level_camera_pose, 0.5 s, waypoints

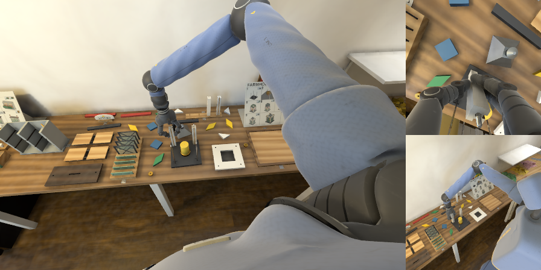R -189 763 638, 6 100 0, 84 -5 54, 6, tips 0 -16 175, 15 3 176, -15 21 177. Base. Camera 890, 0 77 64, 100 0 0
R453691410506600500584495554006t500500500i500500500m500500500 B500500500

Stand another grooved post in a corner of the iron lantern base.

R453693410506600500588495547000t500513495m500481493
